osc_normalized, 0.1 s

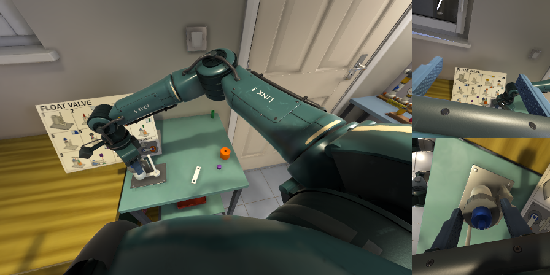R 479 33 98, 1 0 -100, 96 28 1, 57. L 286 355 565, 92 -39 -7, -39 -92 -1, 110. Base. Head -30 45. Camera 99 -41 536, 61 -35 -71, -50 -86 0

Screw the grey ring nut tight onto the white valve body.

[0.000, 0.000, 0.000, -0.005, 0.003, 0.331, -0.03, 0.000, 0.000, 0.000, 0.000, 0.000, 0.000, -1.00, 0.000, 0.000, 0.000, 0.000, 0.000]
